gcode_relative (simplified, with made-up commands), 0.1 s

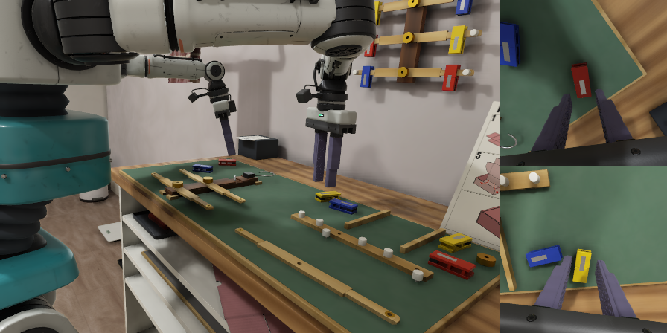R 555 -305 65, 0 0 -100, 46 89 0, 38. L 664 92 62, 17 -18 -97, 73 68 0, 38. Base. Camera -180 -663 279, 76 61 -23, 63 -78 4

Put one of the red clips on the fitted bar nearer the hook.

T2 G91 G1 X0.9 Y-0.1 Z-8.8
